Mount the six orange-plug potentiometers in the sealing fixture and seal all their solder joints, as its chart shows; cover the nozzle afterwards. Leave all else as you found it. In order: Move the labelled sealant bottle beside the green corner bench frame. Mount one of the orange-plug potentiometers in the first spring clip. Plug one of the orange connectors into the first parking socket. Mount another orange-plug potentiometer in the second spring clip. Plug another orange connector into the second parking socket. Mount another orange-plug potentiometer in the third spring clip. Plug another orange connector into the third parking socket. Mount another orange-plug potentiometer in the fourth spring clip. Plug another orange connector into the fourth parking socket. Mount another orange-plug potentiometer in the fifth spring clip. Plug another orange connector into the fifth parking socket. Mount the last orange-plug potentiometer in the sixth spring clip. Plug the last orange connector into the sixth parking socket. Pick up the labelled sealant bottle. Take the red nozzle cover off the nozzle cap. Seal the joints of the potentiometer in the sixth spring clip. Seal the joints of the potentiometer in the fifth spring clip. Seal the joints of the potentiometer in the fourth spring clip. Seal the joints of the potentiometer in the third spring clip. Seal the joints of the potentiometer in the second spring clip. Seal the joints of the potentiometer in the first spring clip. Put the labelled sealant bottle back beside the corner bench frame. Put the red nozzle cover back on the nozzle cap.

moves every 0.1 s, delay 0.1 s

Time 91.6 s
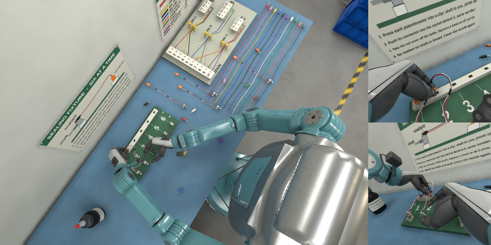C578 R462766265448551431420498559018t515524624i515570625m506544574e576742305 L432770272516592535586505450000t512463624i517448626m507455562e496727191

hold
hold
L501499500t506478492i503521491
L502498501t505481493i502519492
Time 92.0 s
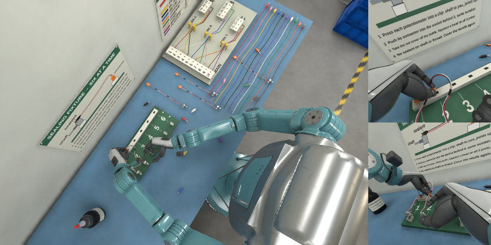C578 R462766265448551431420498559018t515524624i515570625m506544574e576742305 L432770272516592535586504450000t511463624i517447626m507455562e496727191

Lt505483494i502517493
Lt505484495i502516494
Lt505486495i498514494
Lt505487496i495512495
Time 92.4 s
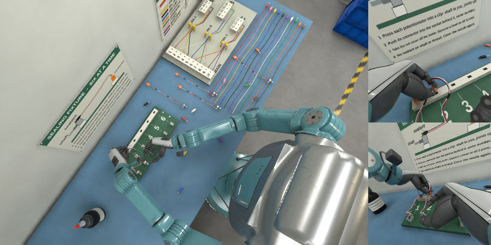C578 R462766265448551431420498559018t515524624i515570625m506544574e576742305 L433770272516592535586504450000t510461624i522449626m507455562e497727191

Lt506488497
Lt507488497
hold
hold
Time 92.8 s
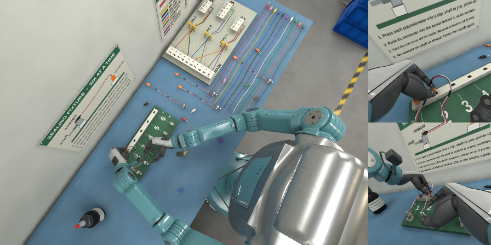C578 R462766265448551431420498559018t515524624i515570625m506544574e576742305 L433770272516592535586504450000t509463624i517447626m507455562e497727191

Lt507488497i502512496
Lt506490497i501510496
hold
Lt506490498i501509497m500500501
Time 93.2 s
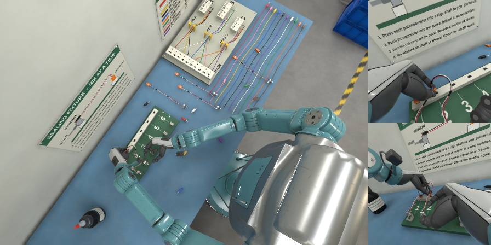C578 R462766265448551431420498559018t515524624i515570625m506544574e576742305 L433770272516592535586504450000t510466625i517450625m507455562e497727191

Lt506487497i501508497
Lm500500502
hold
Li501507498
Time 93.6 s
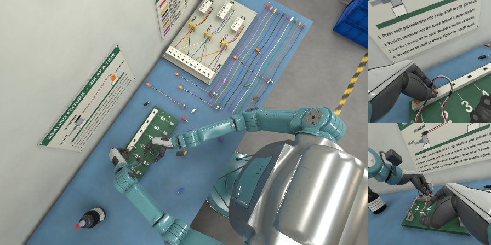C578 R462766265448551431420498559018t515524624i515570625m506544574e576742305 L433770272516592535586504450000t510466625i517451625m507455564e497727191

Lt506486497m500500501
hold
hold
hold
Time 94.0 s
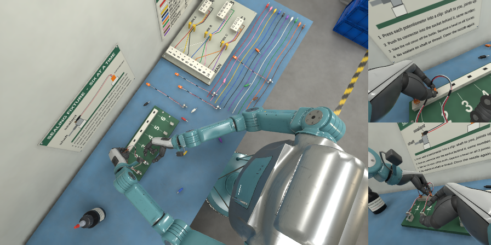C578 R462766265448551431420498559018t515524624i515570625m506544574e576742305 L433770272516592535586504450000t510465625i516448626m507455565e497727191

hold
hold
hold
L500500500500496498500
L499500500500492495500
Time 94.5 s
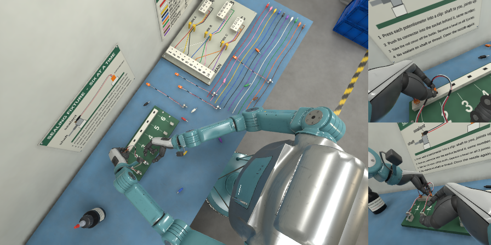C578 R462766265448551431420498559018t515524624i515570625m506544574e576742305 L433770272516592536587503451000t511465625i516448626m507455565e497727191

L499500500500489492500
L499500500499487491500
L499501499499487491500
L499501500499487492500
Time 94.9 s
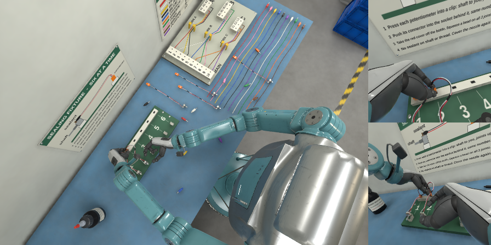C578 R462766265448551431420498559018t515524624i515570625m506544574e576742305 L432770272521590539594492467000t511465625i516448626m507455565e497727194

L499500500499489493500
L499500500500492495500t505489497m500501501
hold
hold
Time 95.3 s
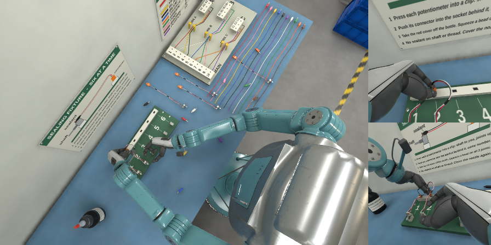C578 R462766265448551431420498559018t515524624i515570625m506544574e576742305 L432770272523588541596485479000t511465625i516448626m507456566e497727196

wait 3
L501501500500502501500
L501502499500503501500
L500503499
L500503500
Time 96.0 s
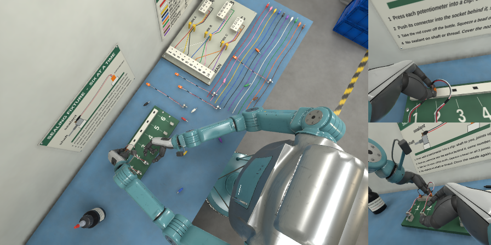C578 R462766265448551431420498559018t515524624i515570625m506544574e576742305 L432770272523589540596486476000t511465625i516448626m507456566e497727195

L500503501
hold
L500503499
hold
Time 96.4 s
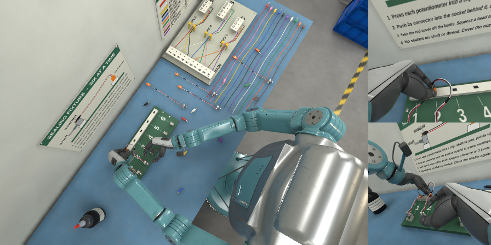C578 R462766265448551431420498559018t515524624i515570625m506544574e576742305 L432771272523589540596486476000t511465625i517448626m507456566e497727196

L500504499
hold
hold
L501504500
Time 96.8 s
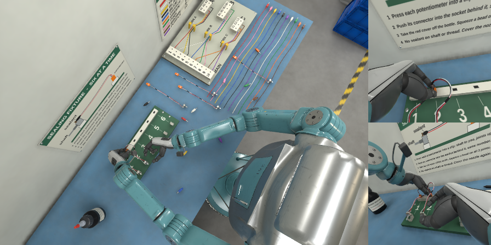C578 R463766265448551431420498559018t515524624i515570625m506544574e576742305 L432771272523588541596486476000t511465625i517448626m507456566e497727196

hold
hold
L501504499
hold
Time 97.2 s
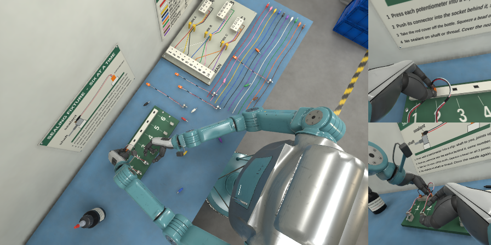C578 R462766265448551431420498559018t515524624i515570625m506544574e576742305 L432772272523588541596486476000t511465625i517448626m507456566e497727196

L501504499
hold
hold
L500505500
hold
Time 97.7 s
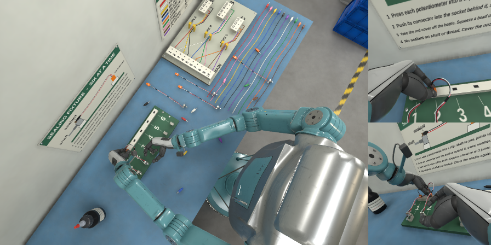C578 R462766265448551431420498559018t515524624i515570625m506544574e576742305 L432772272523588541596486476000t511465625i517448626m507456566e497727196

L501505500
L501506499
hold
L501507499
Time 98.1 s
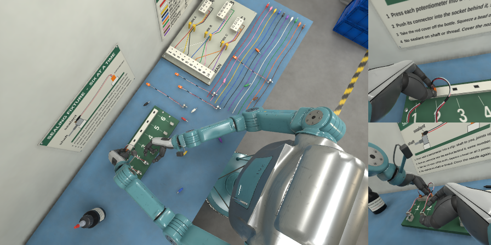C578 R463766265448551431420498559018t515524624i515570625m506544574e576742305 L432772272523588541596486476000t511465625i517448626m507456566e497727196

hold
hold
hold
L501502500t504490498i501506498m500500501
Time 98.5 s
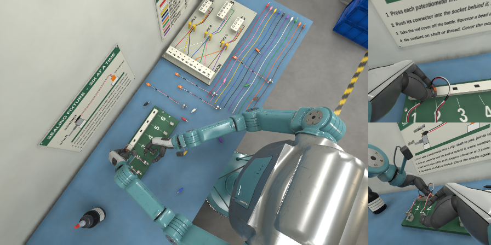C578 R463766265448551431420498559018t515524624i515570625m506544574e576742305 L432773272523588541596486476000t511465625i517448626m507456566e497727196

L501500499t504497499i500498500m500500504
L500497498t504505499i499488500m500500506e497498495
R500499501 L498493497t504508499i499486499m500500506
R505492506 L496484495t503509499i499488499m500500504
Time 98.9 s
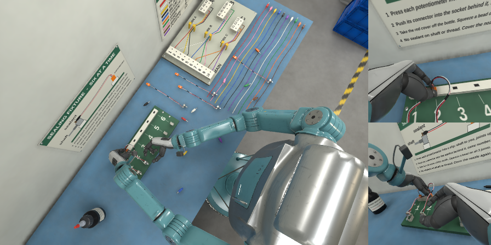C578 R462766265448551431420499559018t515524624i515570625m506544574e576742305 L432772272523589540596486476003t514467625i516441626m507456571e497727195

R511484514 L496477493t500505500i499494500
R519480526503500498500e513494533 L495465491500501500500t500502500
R524481534506499495500 L495455492500502500500
R524489537510499492500 L500454497500507501500i500501500
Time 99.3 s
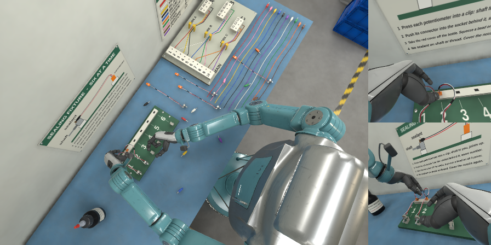C578 R469759275450555434420498559018t515524624i515570625m506544574e581740317 L430758268523589540596486475014t515474624i515433626m507456574e493724191

R522499534514499489500 L508461504501513502500
R519505531516499488500 L513473509501517503500
R517506530516498488500 L515482512500518503500
R517504530516498488500 L516488513500518503500
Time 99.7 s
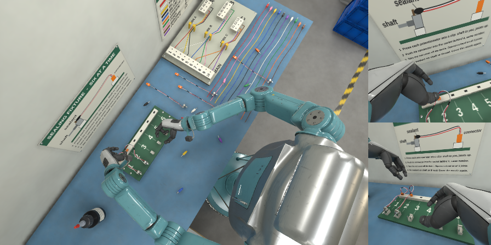C578 R478760289461575447419498558018t515524624i515570625m506544574e584734329 L435745271528590535589490455014t515474624i515433626m507456574e490720191

R517502530517499488500 L515488514501518503500
R517501529517499488500e498482519 L515488513501518503500
R517501529516499488500 L515488512500518502500
R517501530516499488500 L516488513500518502500
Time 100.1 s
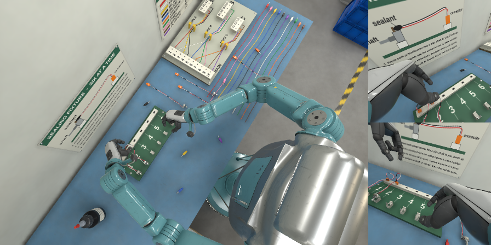C578 R485761300473590465417498556018t515524624i515570625m506544574e584729335 L441741276531591529576494436014t515474624i515433626m507456574e489718193

R517501529516499488500 L516488514500518503500
R517502529516499488500 L516488513500518503500
R517504529516499488500 L515487512501518503500
R516510529516499488500 L516488513501518503500
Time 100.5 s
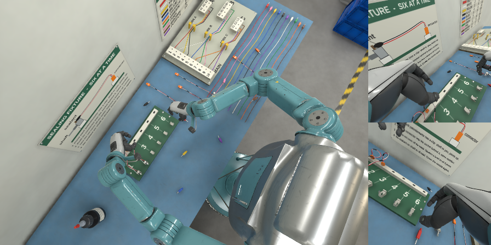C578 R493763315491599489416499555018t515524624i515570625m506544574e583722341 L448735281534592519554497416014t515474624i515433626m507456574e488712199

R516515528516500488500 L516488513500518503500
R515520526515500489500e499495503 L515489512500516502500
R513521522513499491500 L512490510500513502500
R509517516509499493500 L508493507500510502500
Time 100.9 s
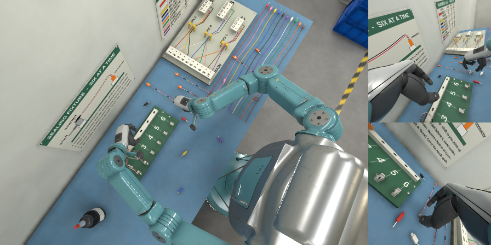C578 R499769326505599509416500554018t515524624i515570625m506544574e583720342 L454731286534593512536499407014t515474624i515433626m507456574e487709204

R506511510506500496500 L505496504500506501500
R503505504503500498500
L501500500500501500500
hold
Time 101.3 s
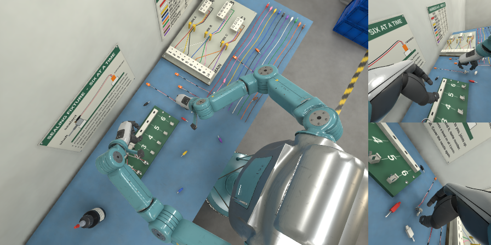C578 R502773330510598517416500554018t515524624i515570625m506544574e583720342 L455730287534594509528499404014t515474624i515433626m507456574e487706207

hold
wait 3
R499502499504501497500
R498504497509501494500
R497506496513502491500
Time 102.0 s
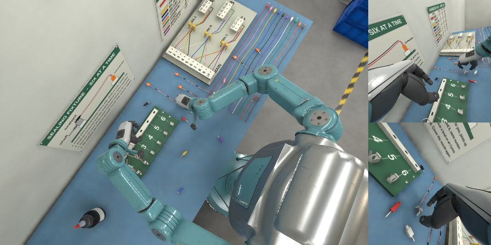C578 R502774330513597520416500554018t515524624i515570625m506544574e580721340 L456730287534594509528499404014t515474624i515433626m507456574e487706207

R498507496516502490500 L500500500
R498507496517502490500
R498507497516502490500
R498509497511502493500
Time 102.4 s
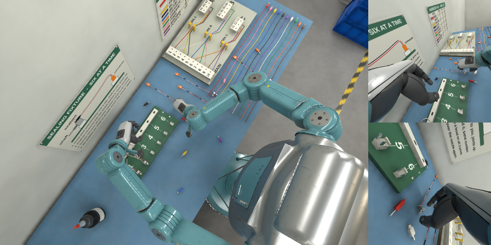C578 R501776329527588540418499557018t515524624i515570625m506544574e570723332 L456730287534594509528499404014t515474624i515433626m507456574e487706207

R499511498507501496500
R500510500
R501507500
R500504500
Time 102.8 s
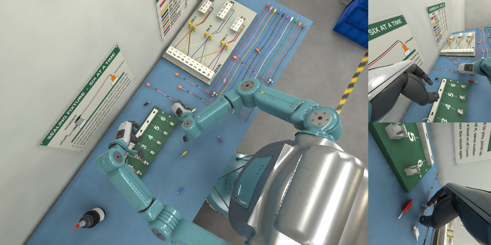C578 R501780329532582548418498558018t515524624i515570625m506544574e568724328 L456730287534594509528499404014t515474624i515433626m507456574e487706207

hold
hold
R500500500
hold
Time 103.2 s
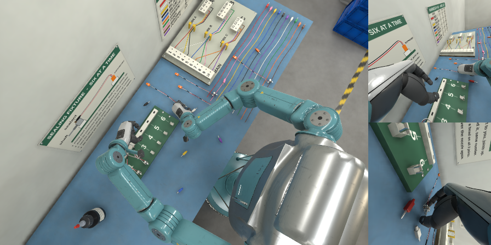C578 R501781329532582548418498557018t515523624i515570625m506544574e568724328 L456730287534594509528499404014t515474624i515433626m507456574e487706207

Rt500505500i500496500
hold
Rt500505500i500496500
Rt500504500i500496500
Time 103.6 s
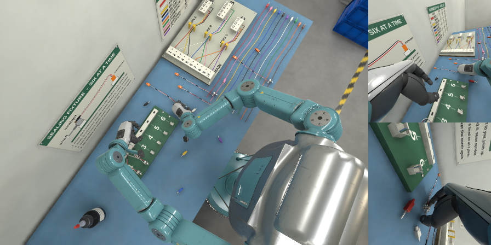C578 R501781329532582548418498557013t515527624i515567625m506544574e568724328 L456730287534594509528499404014t515474624i515433626m507456574e487706207

Rt500504500i500496500
Rt500504500i500495500
Rt500502499i500498499
Rt501507498i501493498m500500498
